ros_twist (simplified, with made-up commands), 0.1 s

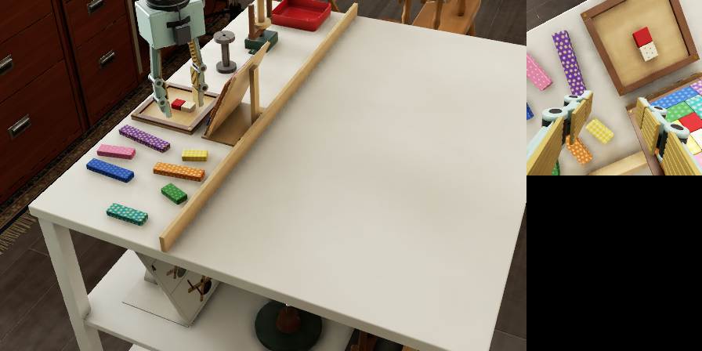R 946 -136 903, 2 -1 -100, 77 -64 2, 68. Base. Camera -192 -751 1716, 73 27 -63, 33 -94 -2

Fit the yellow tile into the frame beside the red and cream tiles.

twist: {linear: {x: -0.142, y: -0.060, z: 0.000}, angular: {x: 0.00, y: 0.02, z: -0.70}}
gripper: {position: 0.068}
cmd_vel: {linear: {x: 0.000, y: 0.000}, angular: {z: 0.00}}
